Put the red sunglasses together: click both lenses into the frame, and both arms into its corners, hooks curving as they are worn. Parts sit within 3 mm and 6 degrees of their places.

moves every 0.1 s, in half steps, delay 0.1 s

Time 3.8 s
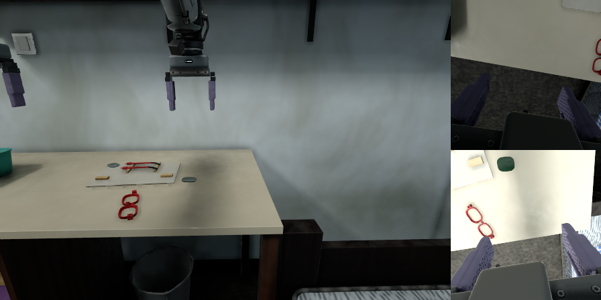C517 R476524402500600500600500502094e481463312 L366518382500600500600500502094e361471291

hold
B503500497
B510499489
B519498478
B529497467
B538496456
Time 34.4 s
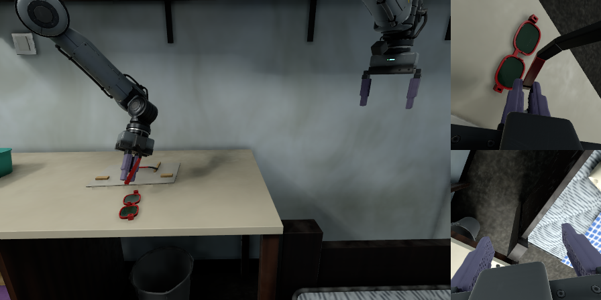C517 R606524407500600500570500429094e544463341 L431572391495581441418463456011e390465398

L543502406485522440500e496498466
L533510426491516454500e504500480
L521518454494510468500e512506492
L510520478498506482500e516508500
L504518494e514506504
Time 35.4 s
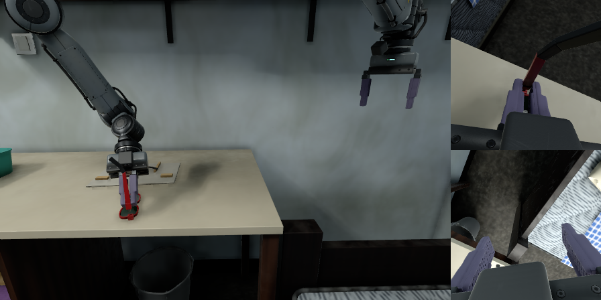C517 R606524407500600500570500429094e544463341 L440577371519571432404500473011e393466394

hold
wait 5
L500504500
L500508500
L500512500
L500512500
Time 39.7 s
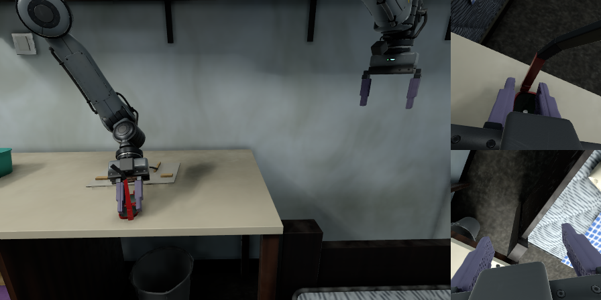C517 R606524407500600500570500429094e544463341 L440581371519571432404500473030e397468397

L496482518
L490472534500498504500
L485464544502496510503
L481470558504492522500
L479482564506488536500e496498514
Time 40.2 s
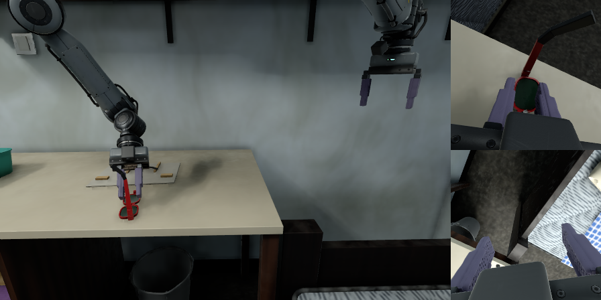C517 R606524407500600500570500429094e544463341 L437574379516573433404495471030e392465398

L479492572511482548500
L477498572515478556500
L473502574517476558500
L475502578521474558500
L475500578525472556500
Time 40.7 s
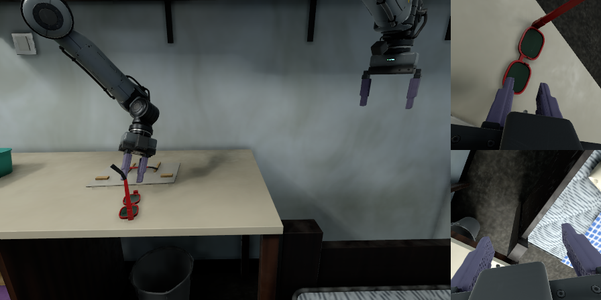C517 R606524407500600500570500429094e544464341 L430573402487583446428454447033e395467405

L473500576529472554500e532510516
L473500576533474552500
L475500574535474550500
L475498576539472546500
L475496578543474545500
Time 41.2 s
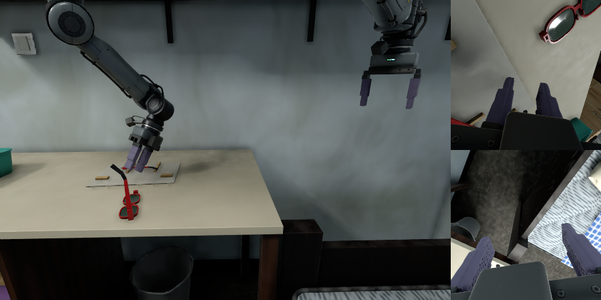C517 R606524407500600500570500429094e544463341 L423573421460584464467450420033e401469409

L475496578546474543500
L477496578548476539500
L477496574548478535500
L479496568546480531500
L485496552536486522500
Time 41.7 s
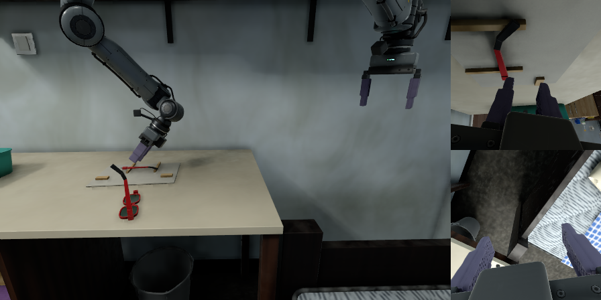C517 R606524407500600500570500429094e544463341 L416571444434574488505489401033e406468418

L492498532524492512500
L494500514512496506500
hold
hold
hold
hold
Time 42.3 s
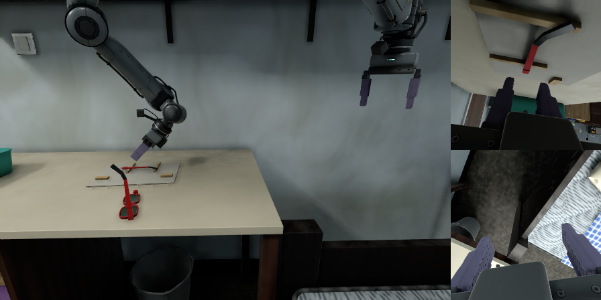C517 R606524407500600500570500429094e544463341 L415571448430571494509500400033e406468420

hold
L490506500
L476514498
L460522498500502500500
L454530495
L462530498
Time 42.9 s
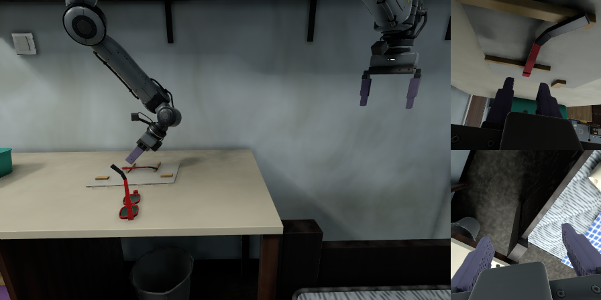C517 R606524407500600500570500429094e544463341 L407576447429571494508500400033e404467422

L476528498
L488520500
L496512500
hold
hold
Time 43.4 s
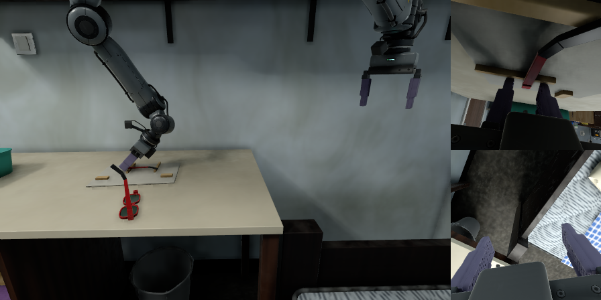C517 R606524407500600500570500429094e544463341 L403581447429571494508500400033e406467424

L500500500500500500467
hold
hold
hold
hold
hold
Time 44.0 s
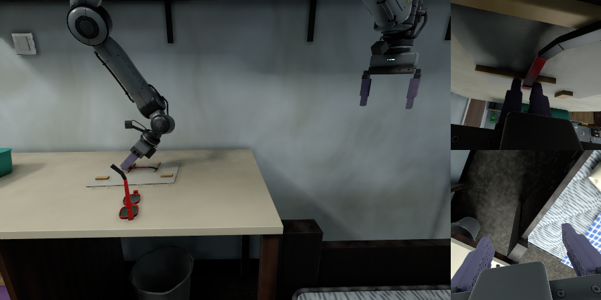C517 R606524407500600500570500429094e544463341 L403581447429571494508500400012e406467424

hold
hold
L500488498
L500474498498500498500
L502466494490504494500
L508464486480508490500
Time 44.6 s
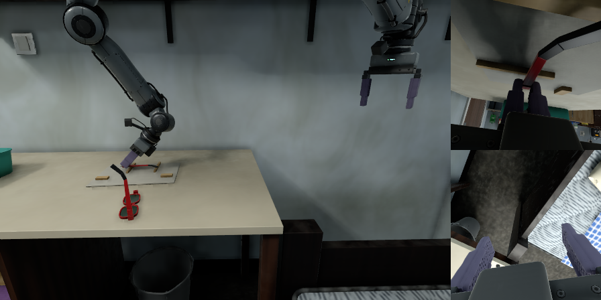C517 R606524407500600500570500429094e544463341 L404578447430571494508499400011e403466423

L512474476466514482500
L518490468454520471500
L520498464448522463500
L522500464448524459500
L522500464452528457500
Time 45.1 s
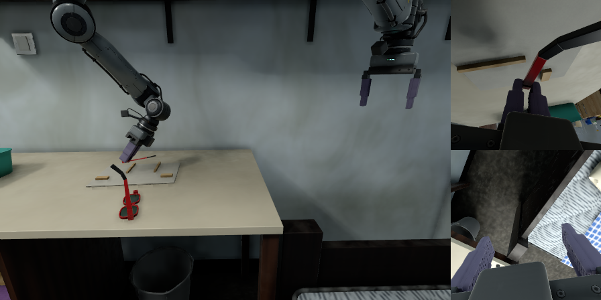C517 R606524407500600500570500429094e544463341 L408572440445580478489466407011e398465419

L524500464455528455500
L524500462459528452500
L524500464463528448500
L524498462467528446500
L526498460469528444500
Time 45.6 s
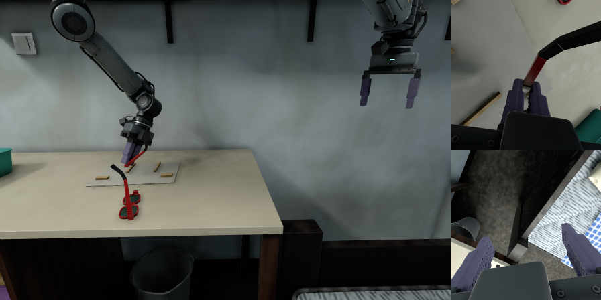C517 R606524407500600500570500429094e544463341 L414572430473585454445447435011e396463422

L533498448473526442500
L541496438477526440500e484496492
L545496423483526440500e478492494
L549496421487522442500e482490498
L541506432489516454500e500500496
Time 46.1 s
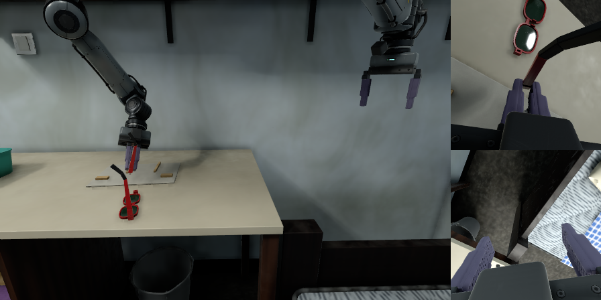C517 R606524407500600500570500429094e544464341 L424572414505578437409477465011e392462421

L527518454494510468500
L516520478498504482500
L504518492
L500512500
hold
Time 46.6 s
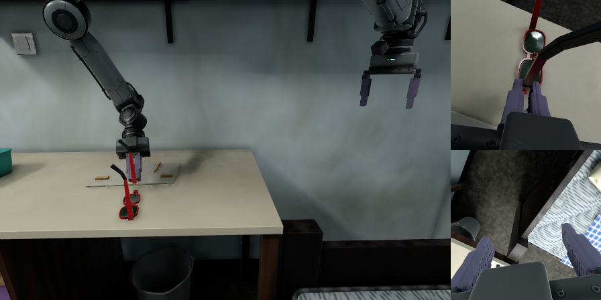C517 R606524407500600500570500429094e544464341 L431575403519571432404500473011e395464421

hold
hold
L500506500
L498512500
L500516500
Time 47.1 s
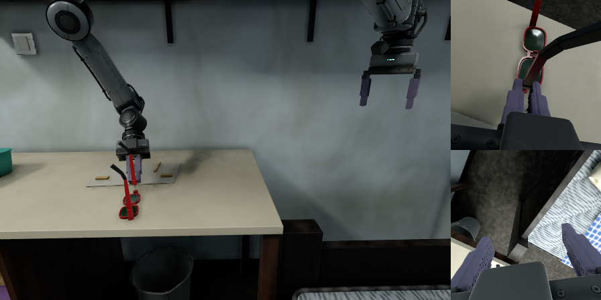C517 R606524407500600500570500429094e544464341 L430577403519571432404500473011e396464421

L500516502
L500512500
L500508500
L500504500
hold
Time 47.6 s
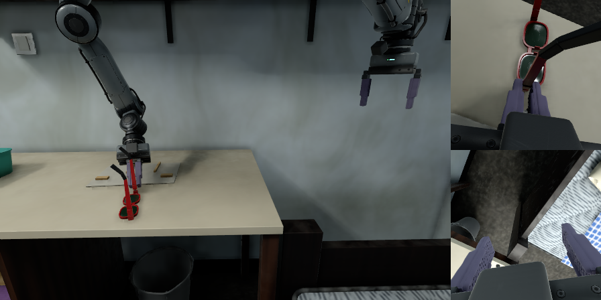C517 R606524407500600500570500429094e544464341 L430580403519571432404500473011e400465422

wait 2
L500504500
L500508500
L500510500
L500510500
L500514500
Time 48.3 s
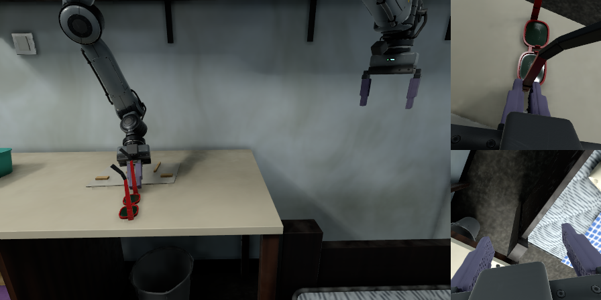C517 R606524407500600500570500429094e544464341 L430581403519570432404500473011e402466423

L500514500
L500516500
L500516498504500502500
hold
hold
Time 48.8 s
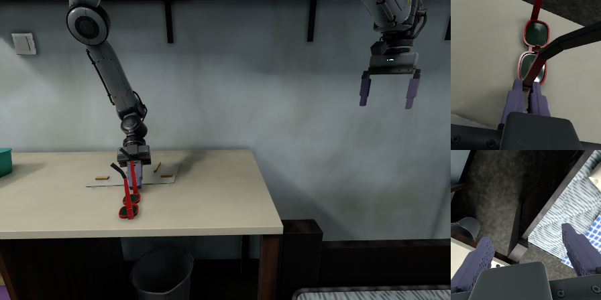C517 R606524407500600500570500429094e544463341 L430581403519569430404500473011e406466425

L500508498
L500502500
L500498500
L500494500
hold
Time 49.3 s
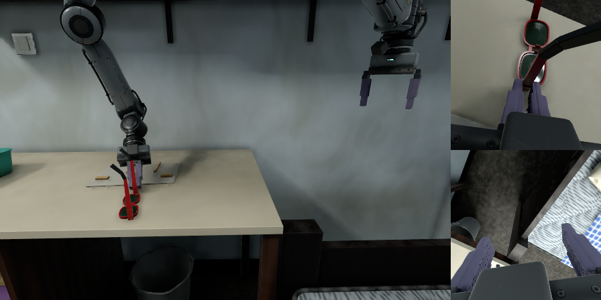C517 R606524407500600500570500429094e544464341 L430581403519571432404500473011e402466423

hold
hold
L502504500
L500506500500500500519
L500504500
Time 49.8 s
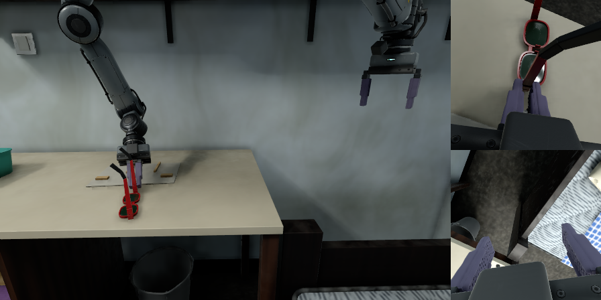C517 R606524407500600500570500429094e544464341 L430581403519571432404500473011e402466423

hold
hold
hold
hold
hold
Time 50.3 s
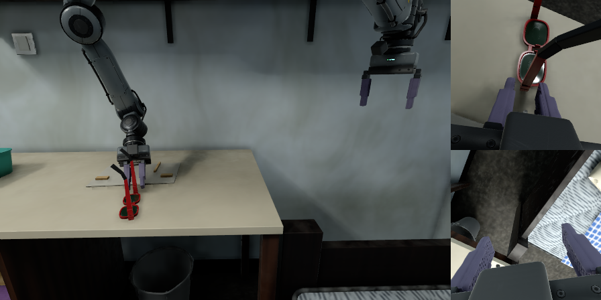C517 R606524407500600500570500429094e544464341 L430581403519571432404500473030e402466423

hold
L498492508
L496480518
L490462534
L487446546500500500540
L485428552500500500540
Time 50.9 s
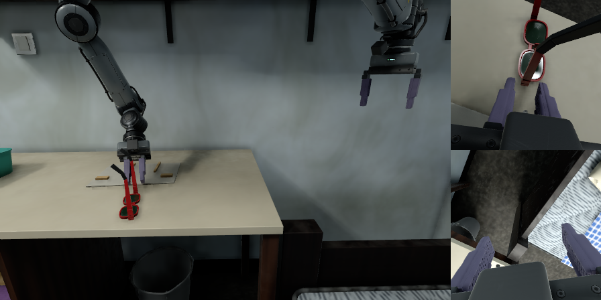C517 R606524407500600500570500429094e544464341 L429577407519571432404500473030e398464424

L487420550498500500540e442454531
L490432536498500500540e452454537
L494452522498500500540e468464530
L498476506498500498540e484480516
L500494502500500498537
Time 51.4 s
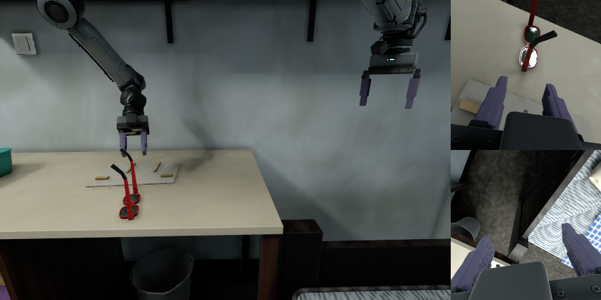C517 R606524407500600500570500429094e544463341 L426558419518571432404499473064e383452432

L500500500500500500500
hold
hold
hold
hold
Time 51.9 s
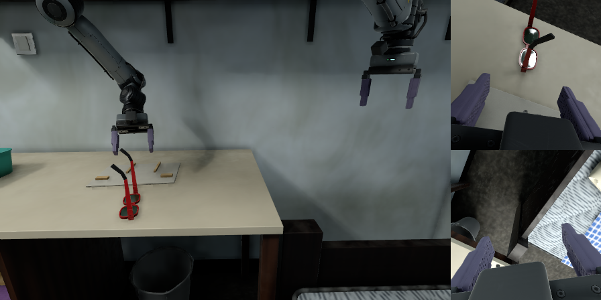C517 R606524407500600500570500429094e544463341 L426558419519571432404500473094e383452432

hold
hold
hold
hold
hold
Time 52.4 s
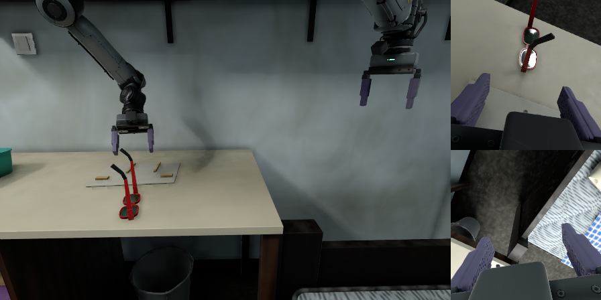C517 R606524407500600500570500429094e544463341 L426558419519571432404500473094e383452432

hold
hold
hold
hold
hold
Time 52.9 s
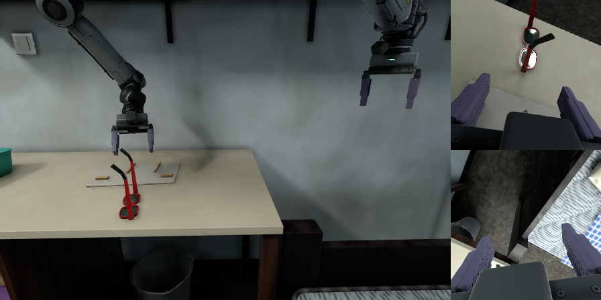C517 R606524407500600500570500429094e544463341 L426558419519571432404500473094e383452432

done
